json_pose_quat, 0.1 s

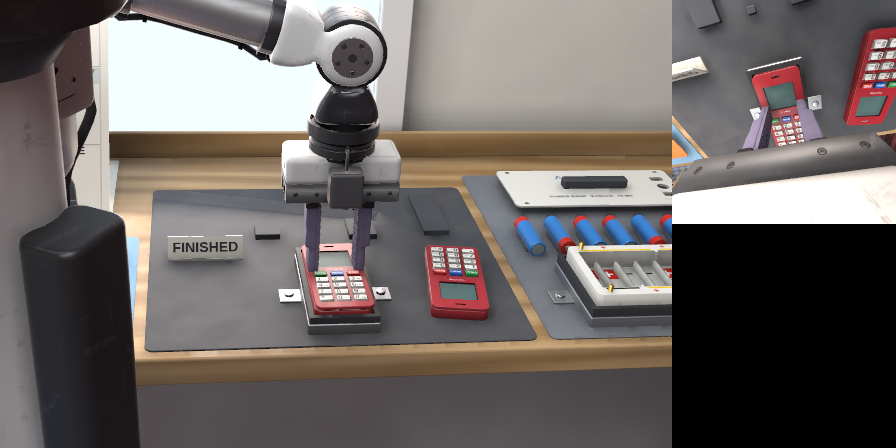R 701 -32 39, 0 0 -100, 54 -84 0, 36. Base. Camera -143 -391 554, 82 35 -46, 42 -91 5
{"arm": {"position": [0.701, -0.032, 0.039], "rotation": [0.001, 0.959, 0.283, 0.001], "gripper": 0.036}, "base": [0.000, 0.000, 0.000]}

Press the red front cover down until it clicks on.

{"arm": {"position": [0.701, -0.032, 0.027], "rotation": [0.000, 0.959, 0.283, 0.000]}}
